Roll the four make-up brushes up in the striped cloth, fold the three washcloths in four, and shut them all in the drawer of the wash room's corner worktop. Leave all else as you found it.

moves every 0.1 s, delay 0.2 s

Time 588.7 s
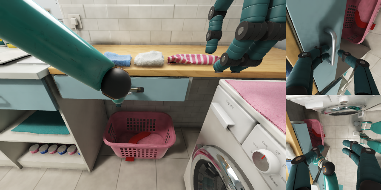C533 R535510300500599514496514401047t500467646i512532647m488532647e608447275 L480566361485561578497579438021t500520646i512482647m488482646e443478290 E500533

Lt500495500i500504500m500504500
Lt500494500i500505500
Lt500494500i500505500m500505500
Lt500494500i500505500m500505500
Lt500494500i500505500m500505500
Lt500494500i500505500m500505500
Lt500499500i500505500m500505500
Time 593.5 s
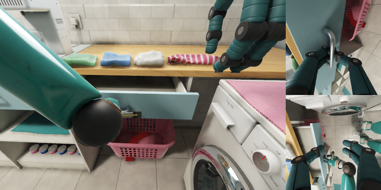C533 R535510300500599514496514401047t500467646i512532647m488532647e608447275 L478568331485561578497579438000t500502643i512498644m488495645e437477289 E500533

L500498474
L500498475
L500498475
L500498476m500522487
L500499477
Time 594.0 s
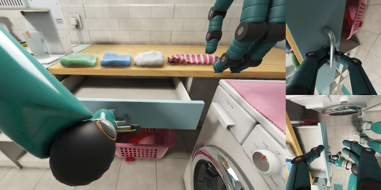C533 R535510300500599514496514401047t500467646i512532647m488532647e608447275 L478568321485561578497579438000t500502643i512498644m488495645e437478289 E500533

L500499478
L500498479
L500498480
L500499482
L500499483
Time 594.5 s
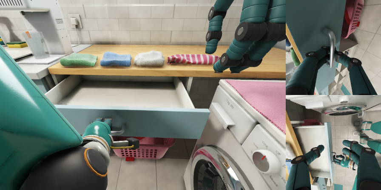C533 R535510300500599514496514401047t500467646i512532647m488532647e608447275 L477568310485561578497579438000t500502643i512498644m488495645e438481289 E500533

L500498484
L500498485
L501499486e506502500
L501499488e509499501
L501498489e509497501
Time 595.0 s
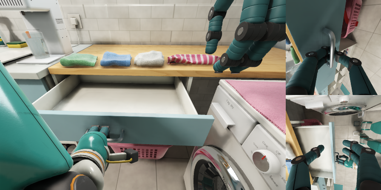C533 R535510300500599514496514401047t500467646i512532647m488532647e608447275 L477568304485560578497579438000t500502643i512498644m488495645e438483288 E500533

L501498490t500477484e509497501
Le506498501
L501499494
hold
hold
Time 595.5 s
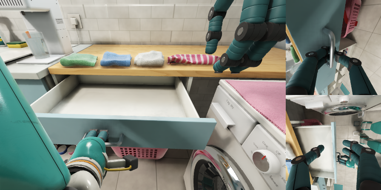C533 R535510300500599514496514401047t500467646i512532647m488532647e608447275 L477568302485560578497579438000t500501643i512498644m488495645e442482289 E500533

L501498495
hold
L501498494
L501499493
L501499490
L500499488
L500499487t500478485m500521488
L501499487e506502499
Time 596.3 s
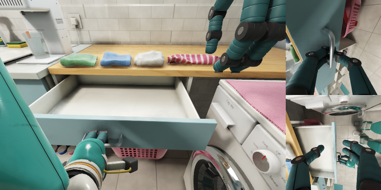C533 R535510300500599514496514401047t500467646i512532647m488532647e608447275 L477568301484560578497579439000t500501643i512498644m488495645e443482289 E500533

L501499488e510500500
L501499490e510498501
L501499492e509498501
L501499495e506497500
L501499498
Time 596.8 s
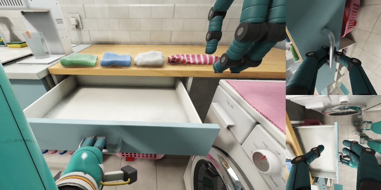C533 R535510300500599514496514401047t500467646i512532647m488532647e608447275 L477568297485560578497579439000t500500643i512498644m488495645e445483289 E500533

hold
hold
hold
Lt500483490i500513494m500516492
L501498497t500494497i500505498m500506498
L501497496t500501500i500499500m500499500
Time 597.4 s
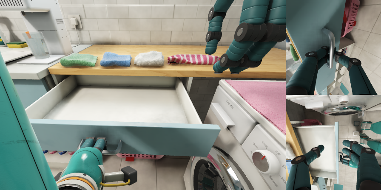C533 R535510300500599514496514401047t500467646i512532647m488532647e608447275 L477568297485561578497579438000t500500643i512498644m488496645e447482289 E500533

Lt500502500i500498500m500498500
L501498496t500502499i500498499m500498499
L500498496t500503499i500497499m500497499
L500498497t500514501i500487501m500488500
L500498497t500518501i500484501m500486499
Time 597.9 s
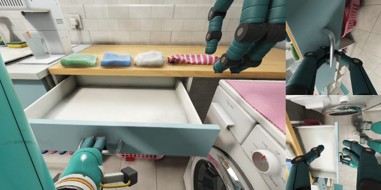C533 R535510300500599514496514401047t500467646i512532647m488532647e608447275 L477568296485560578497579438000t500505644i512494645m488491646e447482289 E500533

L501498498t500514501i500485501m500486499
L501499499t500506501i500494501m500496501
L500499499i500500501m500502501
L500499499
hold
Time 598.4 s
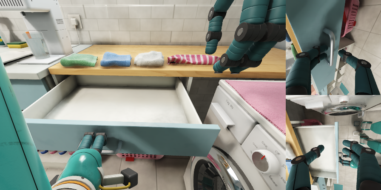C533 R535510300500599514496514401047t500467646i512532647m488532647e608447275 L477567295485561578497579438027t500521645i512478646m488476646e447481289 E500533

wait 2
L500499499t500508500i500491500m500492500
L500498498t500517500i500483500m500483500
L501497497t500520500i500479500m500479500e505497501
L501496495m500485500e509495501
L501493493499500500500e509491502
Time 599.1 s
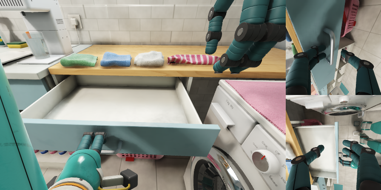C533 R535510300500599514496514401047t500467646i512532647m488532647e608447275 L477566294485561578497579438046t500532646i512469647m488470647e447481289 E500533

L500489493498500500500t500503500e506487502
L497485493496500500500e498481503
L495480496493500500500e490475504
L492477498491500501500e482468504
L489475500490500501500e476463502
